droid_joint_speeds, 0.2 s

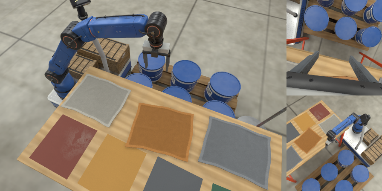R joints -96 32 43 1 101 88, 180 748 961, -3 8 -100, -14 99 8, 108. Camera 801 931 1711, -48 -20 -86, -40 92 1

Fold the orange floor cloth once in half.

[0.28, 0.12, -0.14, 0.03, -0.22, -0.74, 0.23]
